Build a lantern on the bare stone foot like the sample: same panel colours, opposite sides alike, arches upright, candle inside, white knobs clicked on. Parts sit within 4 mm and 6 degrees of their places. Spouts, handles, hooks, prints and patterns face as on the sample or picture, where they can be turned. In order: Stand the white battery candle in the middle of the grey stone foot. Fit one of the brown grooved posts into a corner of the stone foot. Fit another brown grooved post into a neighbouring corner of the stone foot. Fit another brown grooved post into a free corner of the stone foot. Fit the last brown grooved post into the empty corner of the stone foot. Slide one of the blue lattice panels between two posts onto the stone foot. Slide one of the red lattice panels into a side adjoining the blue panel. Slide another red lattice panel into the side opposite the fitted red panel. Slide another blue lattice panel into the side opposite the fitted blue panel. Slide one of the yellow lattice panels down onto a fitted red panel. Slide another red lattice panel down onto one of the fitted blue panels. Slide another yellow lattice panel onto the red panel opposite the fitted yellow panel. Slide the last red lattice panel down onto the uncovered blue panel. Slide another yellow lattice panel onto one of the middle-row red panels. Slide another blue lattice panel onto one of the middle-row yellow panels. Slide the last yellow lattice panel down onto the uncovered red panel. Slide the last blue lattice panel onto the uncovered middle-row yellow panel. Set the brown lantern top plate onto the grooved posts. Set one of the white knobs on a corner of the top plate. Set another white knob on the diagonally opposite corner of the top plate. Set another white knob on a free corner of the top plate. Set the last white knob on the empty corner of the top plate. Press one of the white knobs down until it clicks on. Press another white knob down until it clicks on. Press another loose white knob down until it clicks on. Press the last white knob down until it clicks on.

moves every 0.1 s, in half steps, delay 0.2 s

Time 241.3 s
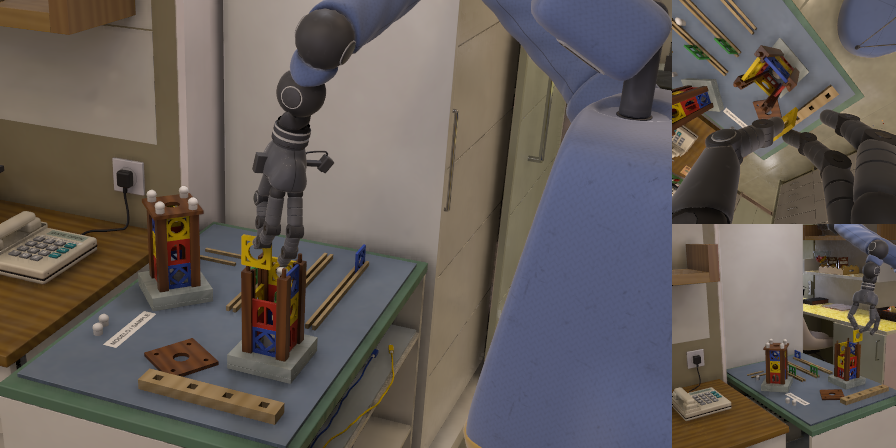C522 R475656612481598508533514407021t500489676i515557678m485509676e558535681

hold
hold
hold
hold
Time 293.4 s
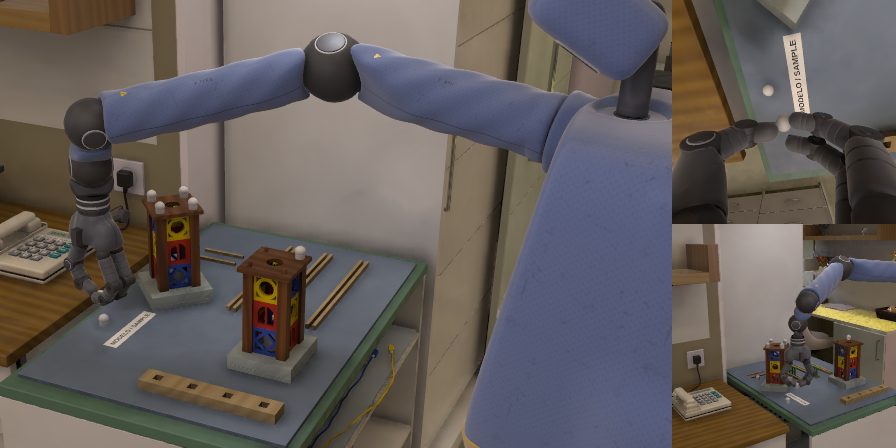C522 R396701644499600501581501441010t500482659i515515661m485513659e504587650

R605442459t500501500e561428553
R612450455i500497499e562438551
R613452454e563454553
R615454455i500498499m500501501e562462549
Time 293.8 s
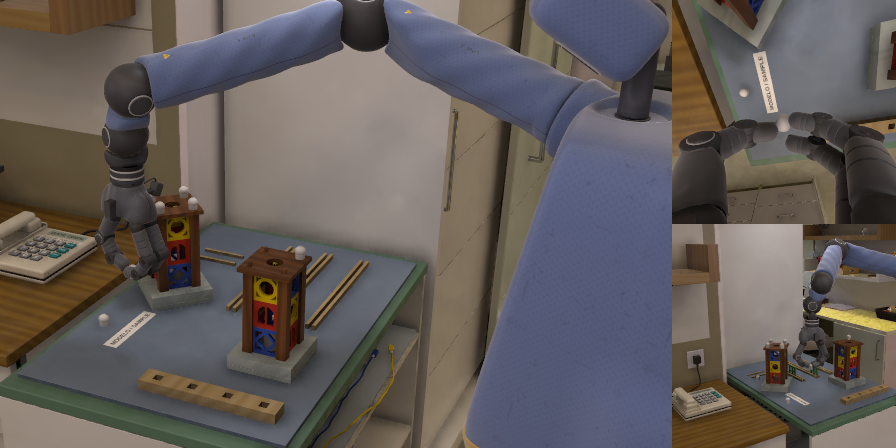C522 R415686637499600501581501441010t500482659i515514661m485513659e518568664

R615454455
R613456454499500496500
R609456455e554468531
R596462459e549448514
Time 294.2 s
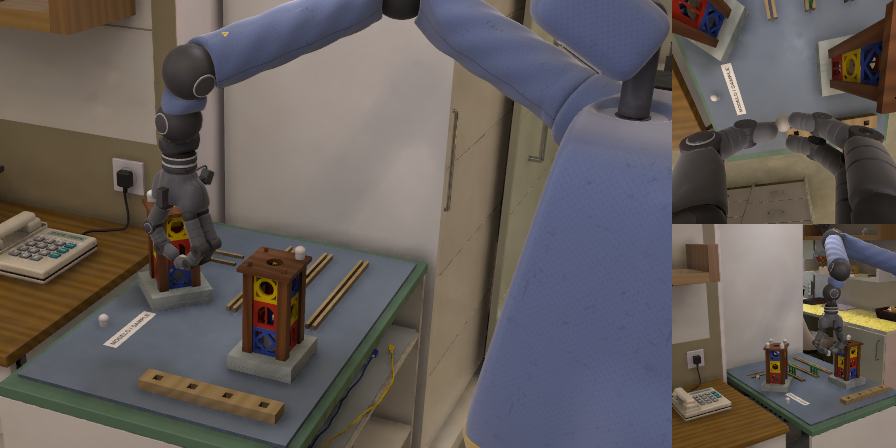C522 R439676628498600501581502441010t500481659i515514661m485513660e533558675

R579468467e542448504
R555478476e528470504
R533486485
R514492492497500497500
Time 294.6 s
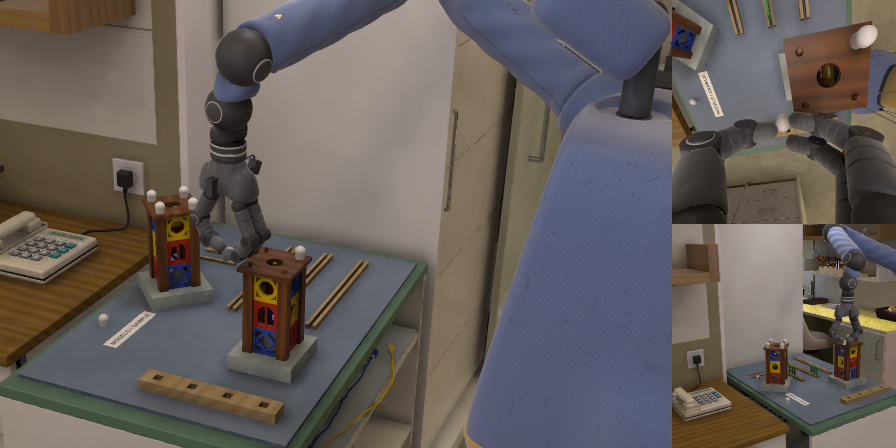C522 R460668620499600501581501441010t500481659i515514661m485514660e544547679

R506498495
hold
hold
hold
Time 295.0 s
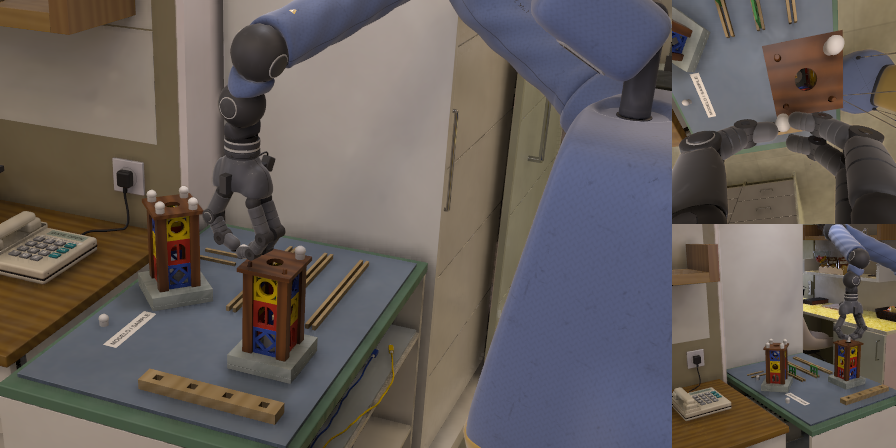C522 R464666619500600500581500441010t500481659i515514661m485514660e547546680

R507500502497500497500
R513506507496500496500
R512510510
R508512506497500500500
R503510500
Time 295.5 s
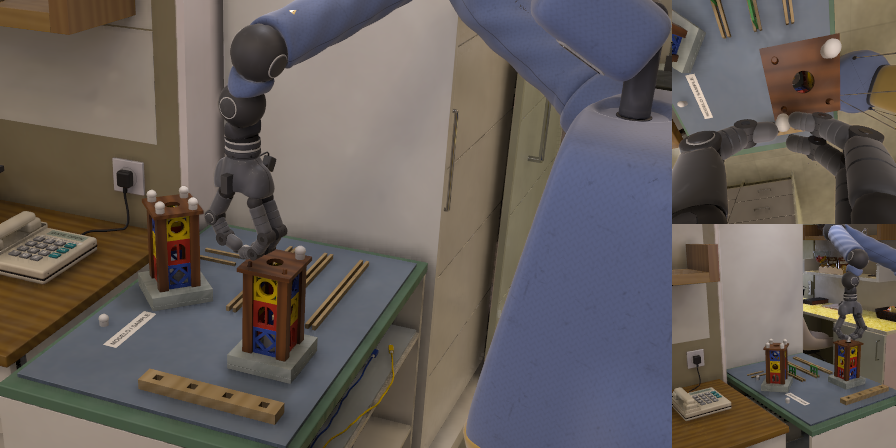C522 R466667620502600498581497441010t500481659i515514661m485514660e548547682

R500510497
R499510496
R500510497
hold
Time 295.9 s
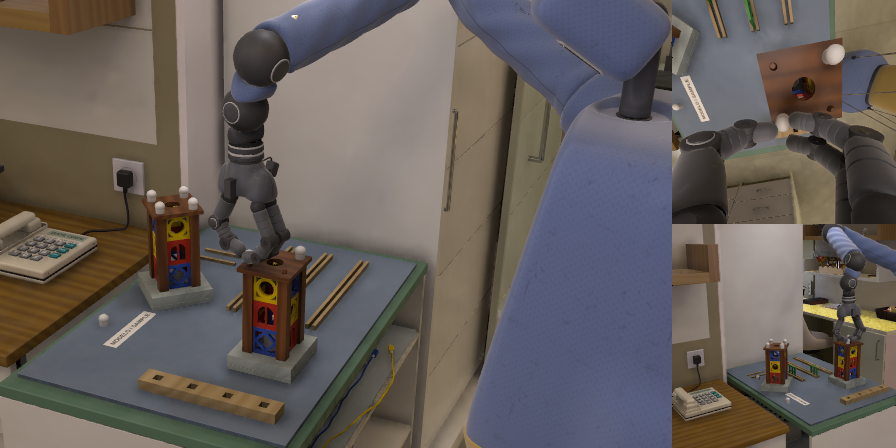C522 R466670621502600497581496441010t500481659i515514661m485514660e549549683

hold
hold
Rt500500499
Rt500500499i500499500
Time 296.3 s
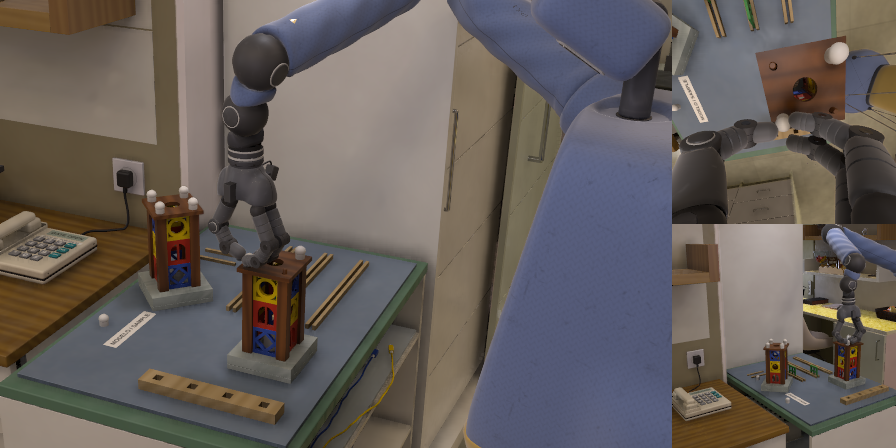C522 R466671621502600497581496441010t500482659i515514661m485514660e548550684

Rt500499500i500501500m500501500
Rt500498500i500503500m500503500
Rt500496501i500504500m500504500
Rt500495500i500505500m500505500
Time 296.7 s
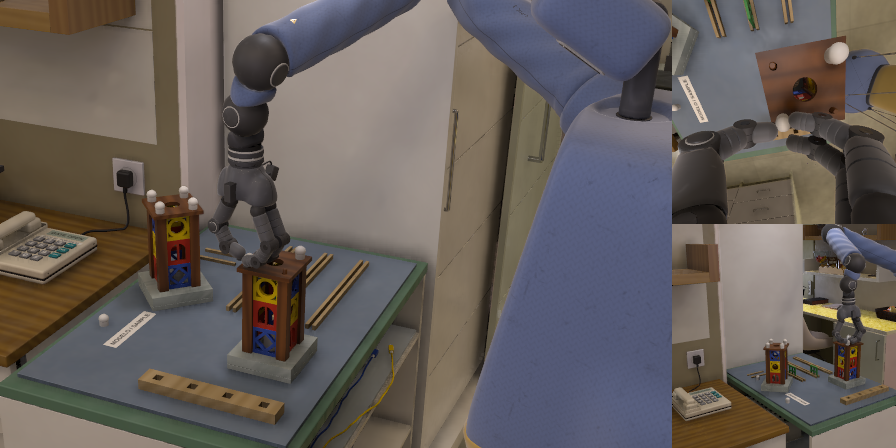C522 R466671621502600497581496441011t500481658i515514661m485514660e548550684

Rt500494500i500509500m500509500
hold
Ri500505499
hold
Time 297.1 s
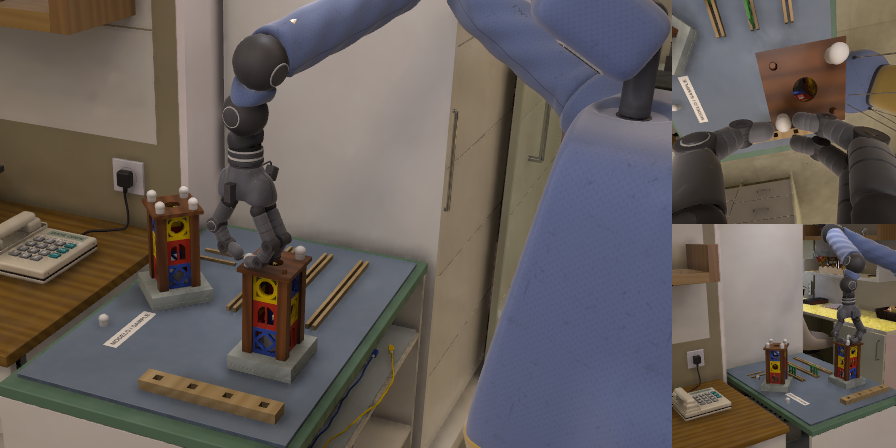C522 R466671621502600497581496441022t500476659i515520661m485519660e548550684

hold
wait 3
R500496497
R500486497
R497472497
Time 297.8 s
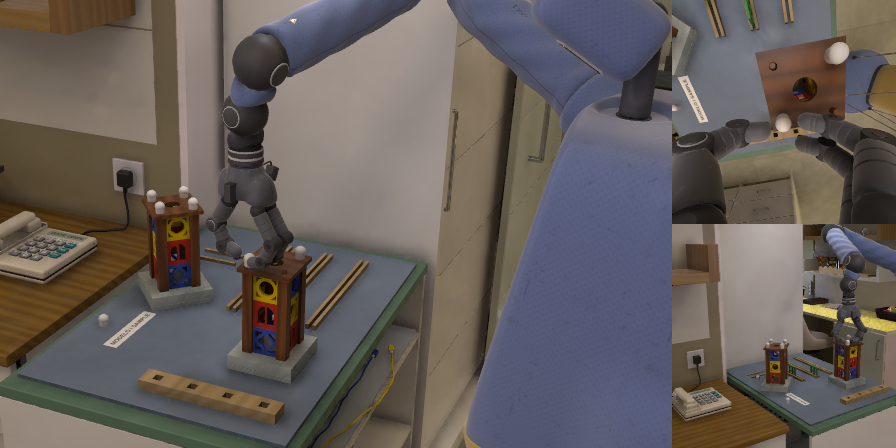C522 R466671621502600497581496441029t500473659i515525660m485525660e548550684

R486458502
R467458509e491480481
R436494519e465500475
R409536528503500500500e442526470
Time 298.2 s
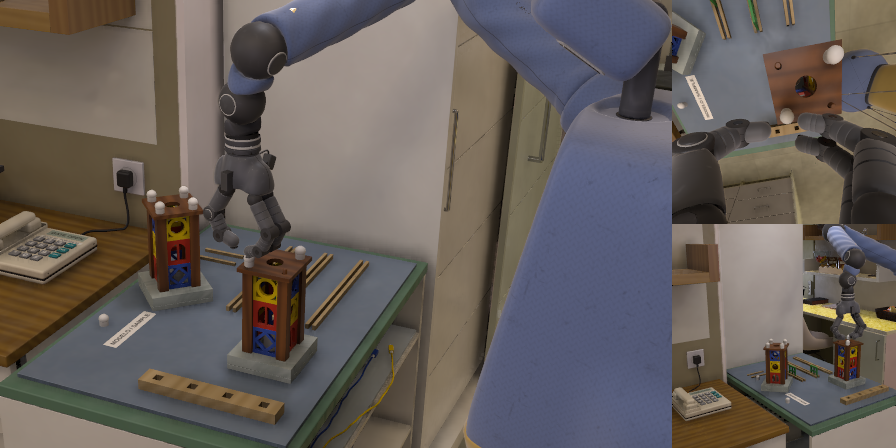C522 R464665622502600497581496441029t500473659i515525660m485525660e549547683

R396562535e429548468
R394564536e430550467
R396564535503500503500
R397562534
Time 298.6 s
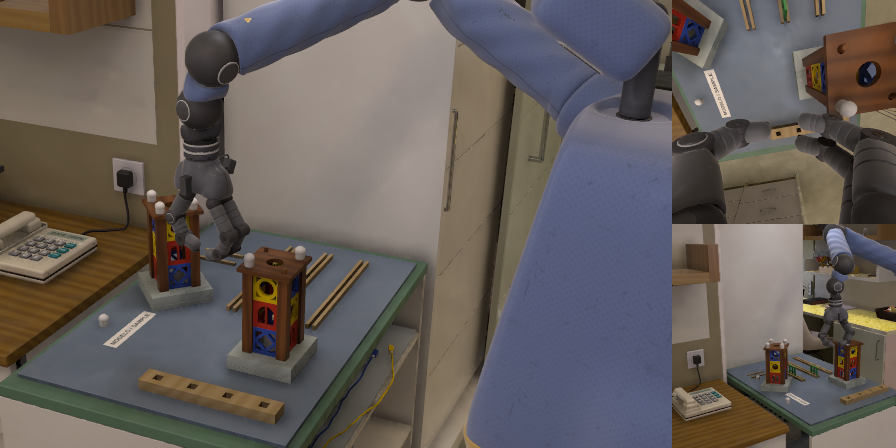C522 R445673628503600497581496441029t500473659i515525660m485525660e538551676

R396562535504500504500
R394562536
R394564536
R396564535504500504500e426570430
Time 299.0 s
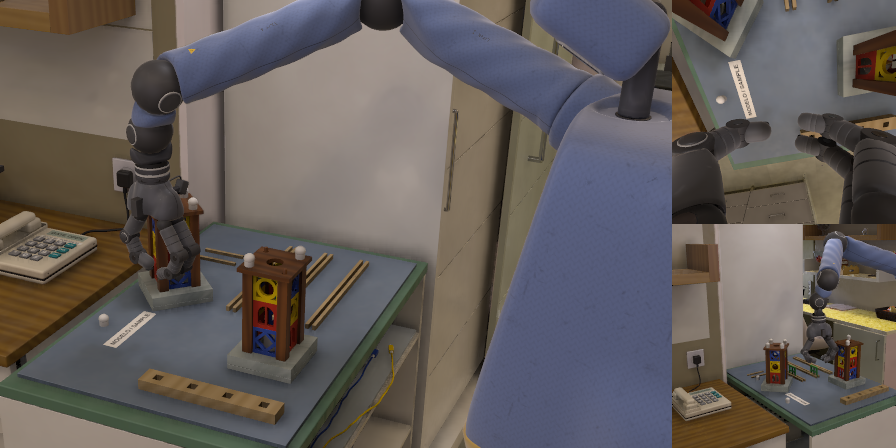C522 R422687636503600498581496442029t500473659i515525660m485525660e523562667

R396564535
R401560532
R419562527504500504500
R440558521e450602432
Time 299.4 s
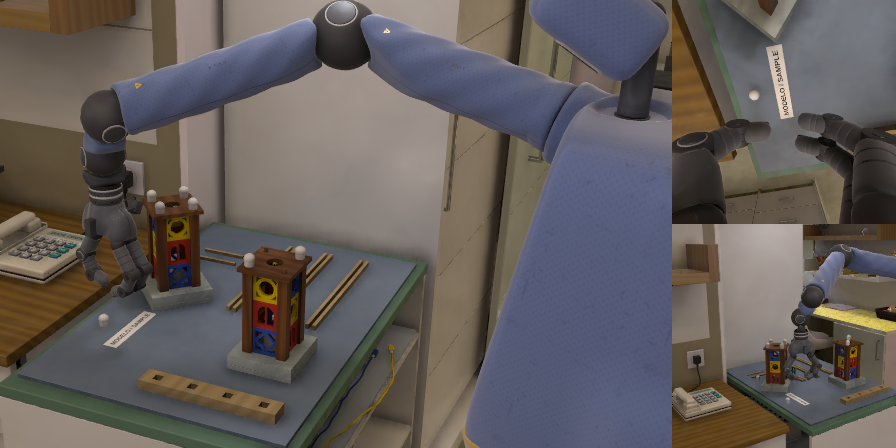C522 R400701644502600498581497442029t500473659i515525660m485525660e506577651

R469546510e470582462
R491534503e486550485
R500516500e492526488
hold
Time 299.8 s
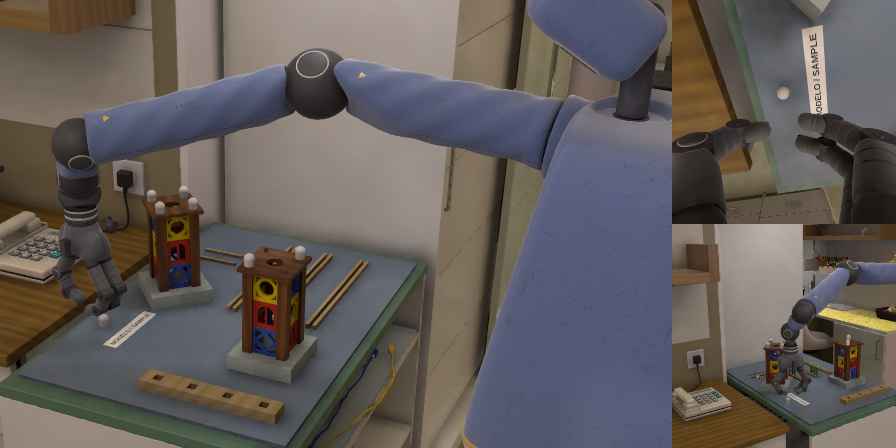C522 R389712648501600499581499442029t500473659i515525660m485525660e496595637

hold
hold
hold
hold
hold
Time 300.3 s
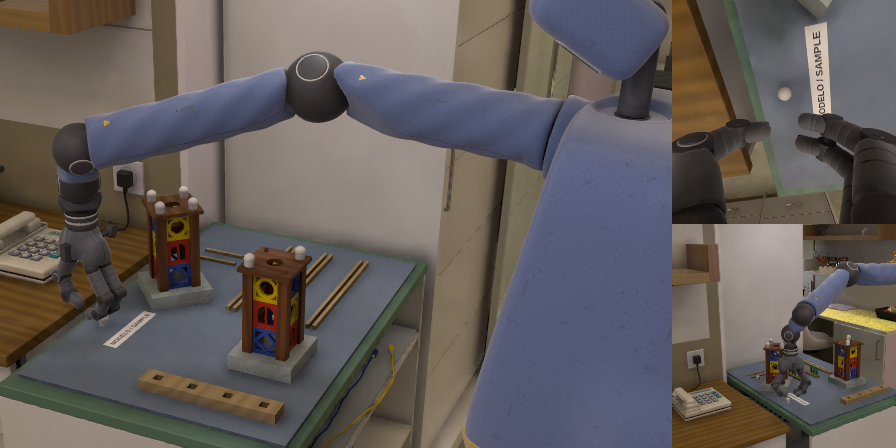C522 R388714648500600500581500442029t500473659i515525660m485525660e496596637

hold
hold
R504498499
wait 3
R506502503
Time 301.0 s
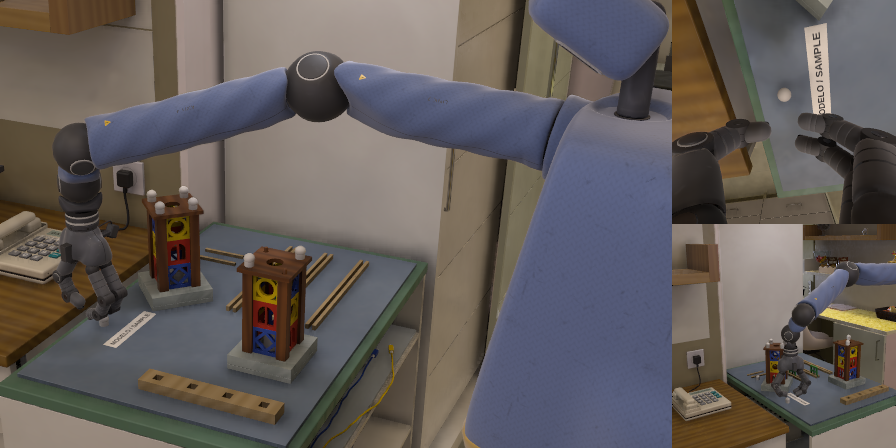C522 R389714648500600500581500442029t500473659i515525660m485525660e496596638

R512506510
R521514522
R525518529
R519524523
R510524510
